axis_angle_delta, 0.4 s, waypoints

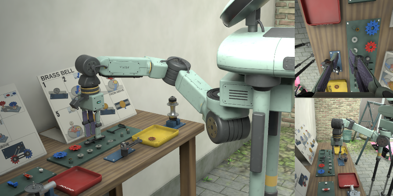R 698 55 111, -1 0 -100, 95 -30 -1, 31. Camera -90 1233 675, 41 -86 -30, -91 -42 -4

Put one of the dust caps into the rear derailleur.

position: 3.5 -2.2 -4.4; rotation: -0.07 -0.06 1.00 5.4
